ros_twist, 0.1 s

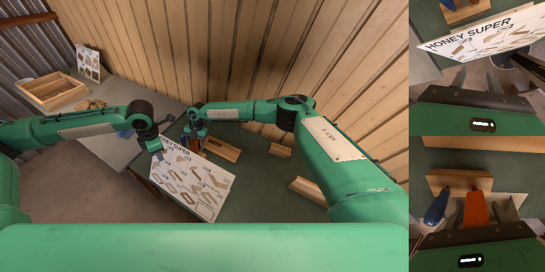R 566 51 960, -25 8 -96, -32 -95 0, 71. L 442 190 1087, 0 0 -100, -86 -51 0, 48. Base. Head 0 50. Camera 133 2 1569, 64 0 -77, 0 -100 0

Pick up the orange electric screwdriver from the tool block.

right_twist: {linear: {x: 0.000, y: 0.000, z: -0.004}, angular: {x: -0.01, y: 0.01, z: 0.05}}
right_gripper: {position: 0.031}
left_twist: {linear: {x: 0.000, y: 0.000, z: 0.000}, angular: {x: 0.00, y: 0.00, z: 0.00}}
left_gripper: {position: 0.048}
cmd_vel: {linear: {x: 0.000, y: 0.000}, angular: {z: 0.00}}
head: {pan: 0.00, tilt: 0.00}
